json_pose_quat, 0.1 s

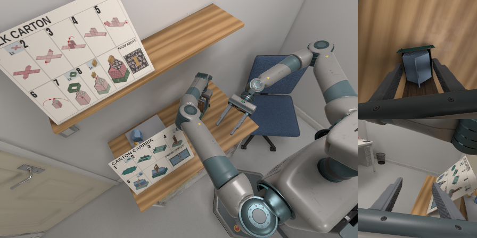R 401 46 309, -25 93 -27, 97 26 0, 70. L 711 -51 61, 0 0 -100, -91 -42 0, 72. Base. Camera 182 366 1100, 44 -18 -88, -56 -82 -11
{"right": {"position": [0.401, 0.046, 0.309], "rotation": [0.480, -0.485, -0.632, -0.368], "gripper": 0.070}, "left": {"position": [0.711, -0.051, 0.061], "rotation": [0.002, 0.842, -0.539, 0.000], "gripper": 0.072}, "base": [0.000, 0.000, 0.000]}

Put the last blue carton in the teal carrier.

{"right": {"rotation": [0.479, -0.486, -0.632, -0.367]}, "left": {"position": [0.717, -0.049, 0.115], "rotation": [0.012, 0.849, -0.528, 0.000]}}
